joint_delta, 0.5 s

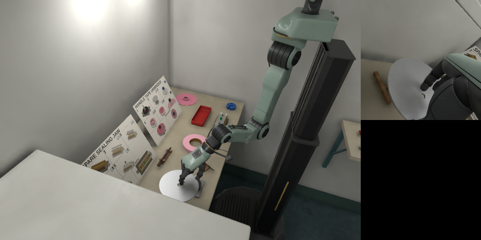R joints -58 1 118 -10 -74 12, 371 432 156, 11 10 -99, 70 70 15, 42, tips 20 16 149, 19 100 150, 8 54 76, -14 51 68. Torso joints 783. Camera 220 1140 1052, 22 -76 -61, -95 -30 3

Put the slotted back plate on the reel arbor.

R398481515289419760485t501526496i503471496m500500501r500500500
